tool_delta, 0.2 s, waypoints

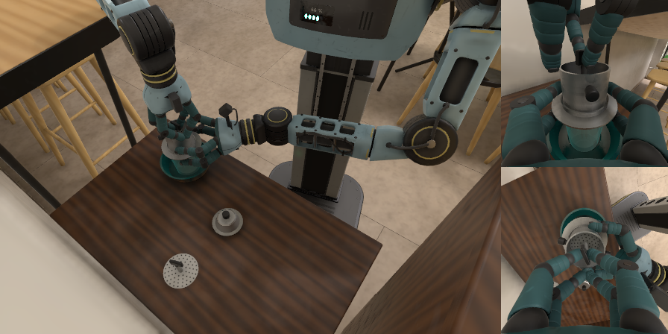R -175 497 474, 0 100 0, 82 -1 57, 2, tips 19 -8 130, 19 10 130, -19 7 130, -19 -4 129. L -181 560 491, -99 7 -13, -13 -1 99, 52, tips 19 34 131, 19 -34 131, -19 -38 131, -19 38 131. Base. Camera 654, -4 80 60, 100 5 0

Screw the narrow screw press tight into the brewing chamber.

R501504500500500476505t500496500i500504500m500503500r500496500 L500501500500500500485t500474493i500543482m500547483r500453481 B500499501
